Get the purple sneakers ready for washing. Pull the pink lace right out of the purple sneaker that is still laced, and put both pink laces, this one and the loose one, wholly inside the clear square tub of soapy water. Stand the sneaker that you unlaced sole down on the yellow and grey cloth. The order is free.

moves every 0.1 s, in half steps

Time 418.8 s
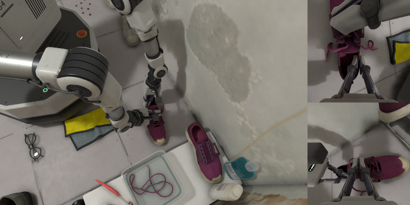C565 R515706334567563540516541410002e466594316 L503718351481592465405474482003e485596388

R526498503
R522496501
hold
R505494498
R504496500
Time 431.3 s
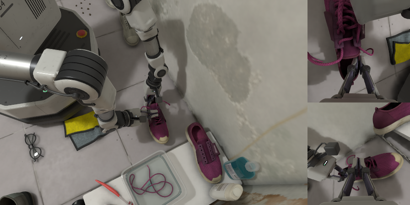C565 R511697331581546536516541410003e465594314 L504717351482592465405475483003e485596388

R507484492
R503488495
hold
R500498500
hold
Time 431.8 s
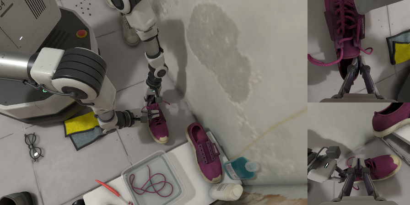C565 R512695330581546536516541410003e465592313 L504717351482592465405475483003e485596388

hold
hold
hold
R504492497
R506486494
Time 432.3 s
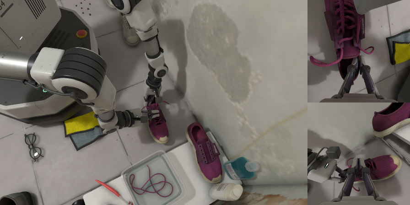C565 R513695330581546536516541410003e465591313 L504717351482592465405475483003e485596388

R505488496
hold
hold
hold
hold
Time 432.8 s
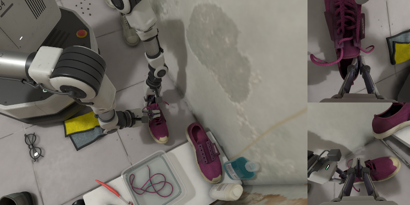C565 R513694329581546536516541410002e465590313 L504717351482592465405475483003e485596388

hold
hold
hold
hold
hold
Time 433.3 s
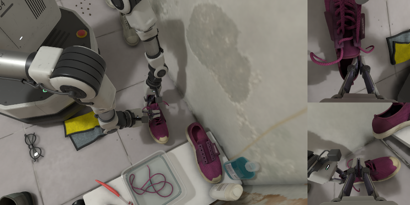C565 R513694329581546536516541410002e465590313 L504717351482592465405475483003e485596388

hold
hold
hold
hold
hold
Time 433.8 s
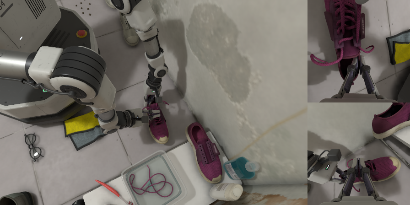C565 R513694329581546536516541410002e465590313 L504717351482592465405475483003e485596388

hold
hold
hold
hold
hold
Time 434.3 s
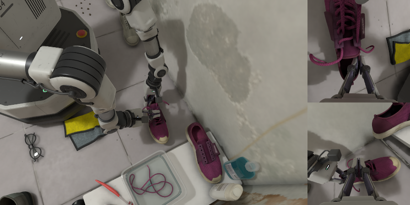C565 R513694329581546536516541410002e465590313 L504717351482592465405475483003e485596388

hold
hold
R491508504500500500522 L491518504
R483522509 L491522504
R486520508 L491524504
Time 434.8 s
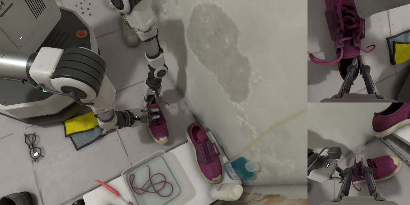C565 R512696330581546536516541410025e465592313 L504717350482592465405475483003e485596388

hold
hold
hold
hold
hold
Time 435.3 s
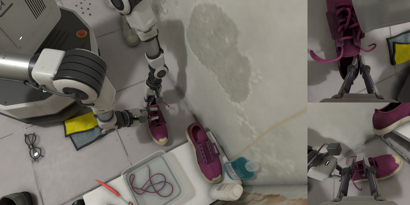C565 R511697330581546536516541410025e465593313 L504717350482592465405475483003e485596388

hold
hold
R499500502
hold
hold
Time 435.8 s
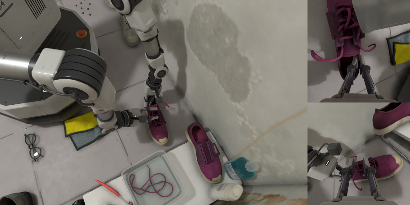C565 R511697331581546536516541410025e465593313 L504717350482592464405475483003e485596388

R500500500
hold
hold
hold
R500500500
R497502501
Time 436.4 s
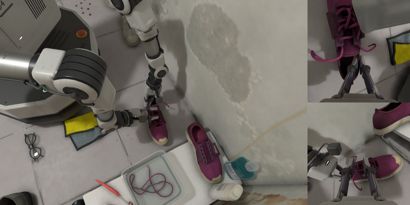C565 R511697331581546536516541410025e465593313 L504717350482592464405475483003e485596388

R485506503
R470514504
R462522506
R463528509
R471528511
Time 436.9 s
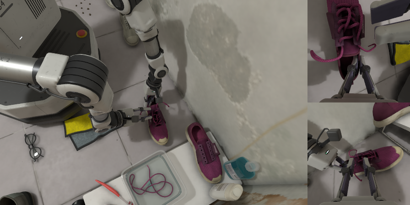C565 R503702332581546535516541410025e465597313 L504717350482592465405475483003e485596388

R481524510
R490514506
R496506503
hold
hold
hold
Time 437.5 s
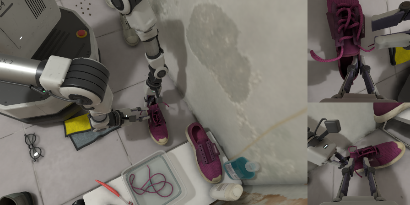C565 R501704333581546536516541410025e465601313 L504717350482592465405475483003e485596388

R501496498497492498497 L491514508
R501494498495482497500 L491510508
R504492497490474497500
R505490496489468496500 L494508503
R506488494489464496500
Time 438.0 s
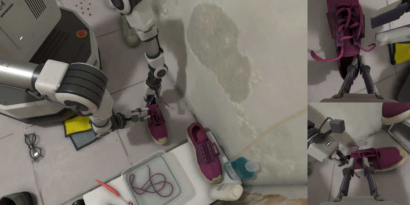C565 R502703333576547546532536412022e465599308 L504717351482592465405475483003e485596388

R506490494488462498500
R507492495486462497500
R506494497487464495500
R506494497489464496500
R509494496488462498500
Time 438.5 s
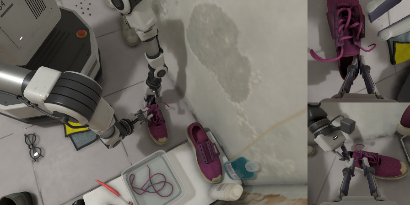C565 R504701332561550562558525422022e463596300 L504717351482592465405475483003e485596388

R509496496488462498500
R508496498489464496500
R510498499489464496500
R512500500487464495500
R512502500487464495500
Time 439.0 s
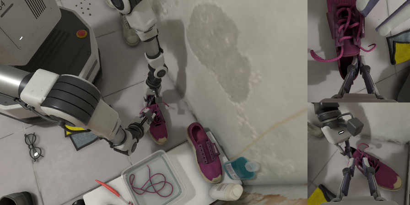C565 R507701331538556574583515446022e462595298 L504717351482592465405475483003e485596388

R512502500486462497500
R513500498486462497500
R513500498487464495500
R512502500489464496500
R512502500489464496500
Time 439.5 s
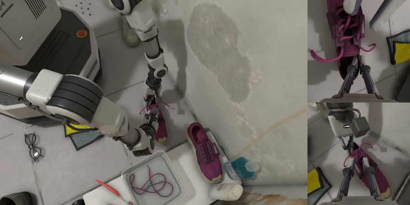C565 R510701330515564576597507476022e463599300 L504717351482592465405475483003e485596388

R512502500487464495500
R512502500487464495500
R512502500488466498500
R510500499489472499500
R507500499492478498500
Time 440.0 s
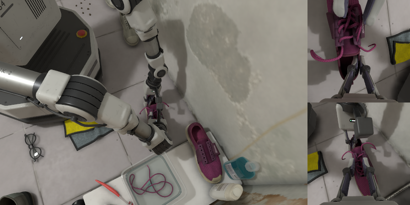C565 R513702330494571570600503506022e464605304 L504717351482592465405475483003e485596388

R505500498495486497500
R502500501498494499500
R500500500500498500500
hold
R500498500
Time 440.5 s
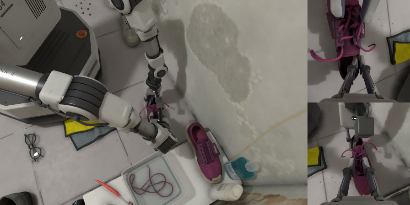C565 R514702330490573568599502513022e464608305 L504717351482592465405475483003e485596388

hold
hold
R493494505500500500497
R483490509
R479494513
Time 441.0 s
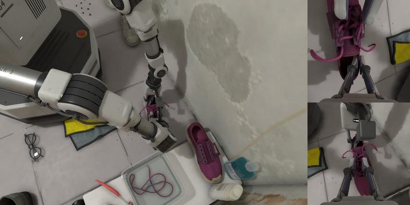C565 R512701331490573568599502512019e464605306 L504717351482592465405475483003e485596388

R480502514
R488504509
hold
hold
R498508503
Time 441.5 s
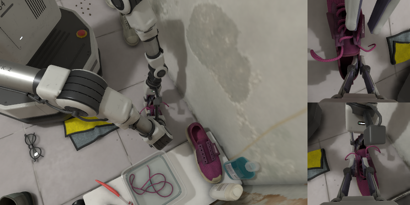C565 R510702333490573568599502513019e464603307 L504717351482592465405475483003e485596388

R497516510
R496522511
R497520510
R497520510
R497518510
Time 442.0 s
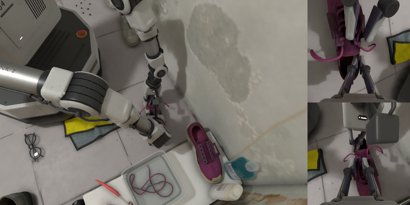C565 R509707335490573568599502513018e464607308 L503717351482592466405475483003e485596388

R496512507 L495508502
R497508505
hold
hold
hold
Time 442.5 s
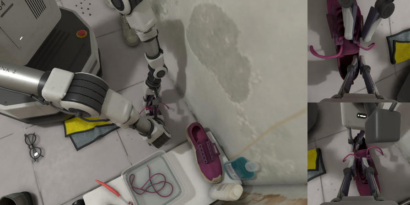C565 R509708335490573568599502512019e464608308 L503718351481592466405474483004e485596388

hold
hold
hold
hold
R498500503500500500481
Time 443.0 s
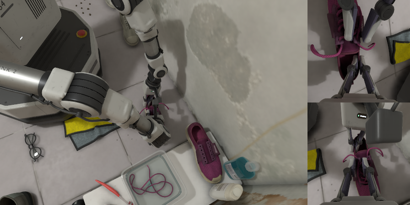C565 R509708336490573568599502512019e464608308 L503718351481592466405474483003e485596388

hold
hold
hold
R495500502
hold
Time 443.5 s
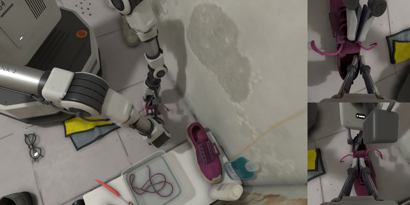C565 R510708336491573568599501512003e464608308 L503718351481592466405474484004e485596388

hold
hold
hold
hold
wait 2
R497476496
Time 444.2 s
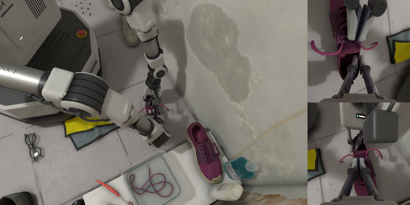C565 R509708335491573568599501512003e464608308 L503718351481592466405474484004e485596388

R501452489
R508438482
R512434479
R518426471
R522426469
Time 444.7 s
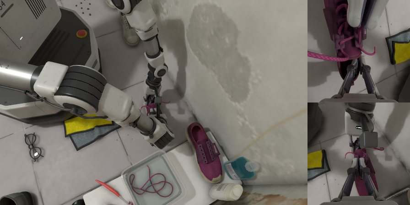C565 R511696332490573568599502512003e464598307 L504716350483591463404476485005e485595388

R524430470
R523436472
R516448475
hold
hold
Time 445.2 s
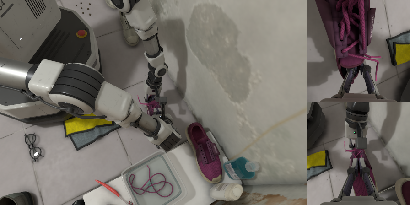C565 R515689330490573568599502513003e464595306 L505715349485591462404478486006e485594387

hold
hold
hold
hold
hold
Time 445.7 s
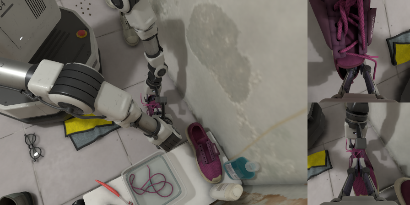C565 R515688329490573568599502513003e464595305 L505715349485591463403478486006e485594387

hold
hold
hold
hold
hold
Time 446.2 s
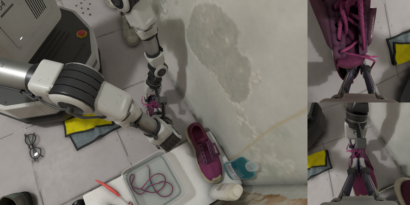C565 R515688329490573568599502513003e464595305 L505715349485591463403478486006e485594387

hold
hold
hold
hold
hold
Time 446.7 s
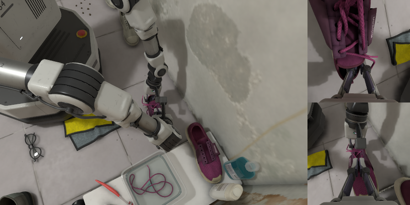C565 R515688329490573568599502513003e464595305 L505715349485592463403478486006e485594387

hold
hold
hold
hold
hold
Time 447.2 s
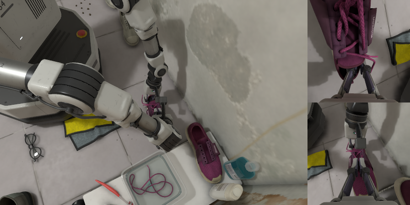C565 R515688329490573568599502513003e464595305 L505715349485592463403478486006e485594387

hold
hold
hold
R503488490
R501500498
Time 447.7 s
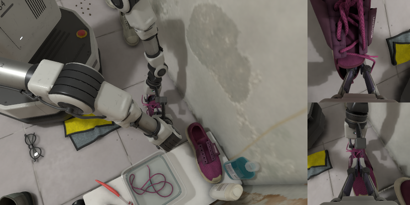C565 R515688329490573568599502512003e464595305 L505715349485592463404478486006e485594387

R498510503
R496518507
R497514505
hold
hold
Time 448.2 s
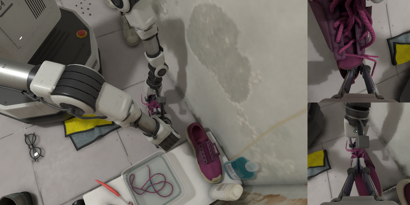C565 R514691330490573568599502513003e464597306 L505715350485592463404478484004e485594387

hold
R500506504500500500513
hold
hold
hold
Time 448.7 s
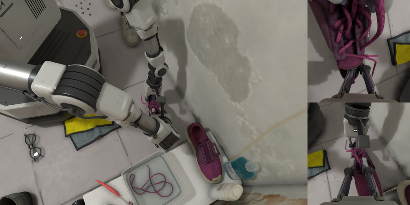C565 R514692331490573568599501513016e464598306 L505715350485592463404478484004e485594388

hold
hold
R499498497496500500500
R499494493487500499500
R501490489477500496500
R504488484468498496500
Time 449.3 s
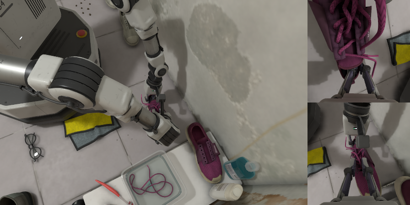C565 R515691329492580559599501512016e464593308 L505715350485592463404478484004e485594388

R505492482465498496500
R506498481464498495500
R509504480462500495500
R509508480461500496500
R509510480463500497500
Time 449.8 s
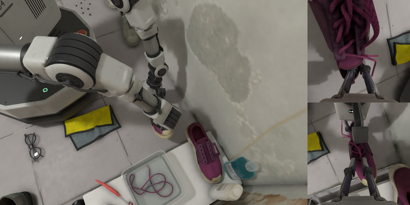C565 R517691324494595530599502513016e465584316 L505715350485592463404478484004e485595388

R511510481466498495500
R509508484472500496500
R506506490479500497500
R503504495488500498500
R501502498494500499500
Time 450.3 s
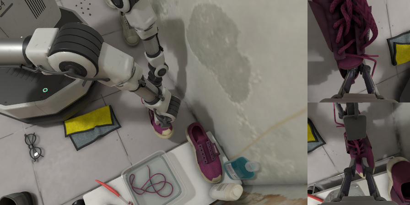C565 R519693321497599512599501513016e465583321 L505715350485592463404478484004e485594388

hold
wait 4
R498502499
hold
hold
hold
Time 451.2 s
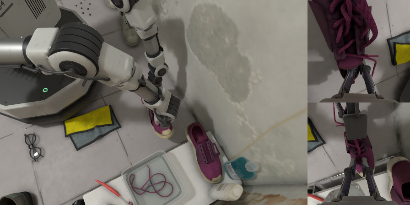C565 R518693321498599511599501513016e465583322 L505715350485592463404478484004e485594388

R499520493
R501540489
R501552487
R501552487
R498550487
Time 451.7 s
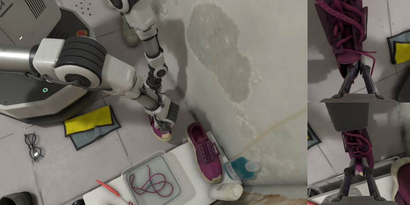C565 R519702318498599511599501513016e466591319 L504716351483593466404477483004e485595387

R497546489
R497540489
R497538489
R496536491
R495536493
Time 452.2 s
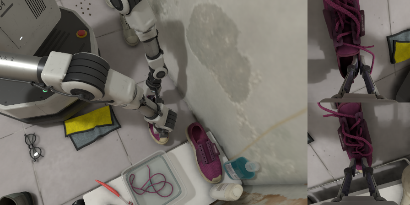C565 R519711316497599511599501513016e466601316 L503717351481593468405475483004e485596387

R493536492
R493534492
R493526496
R501488503500500500500 L500498500501500498500
hold
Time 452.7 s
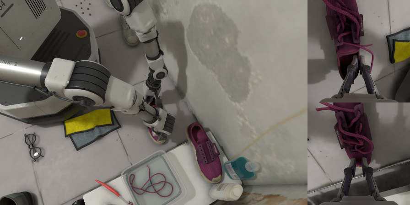C565 R518717315497599512599501513016e465605315 L503718351479593469405473483004e485597387

R503488502
hold
hold
hold
hold
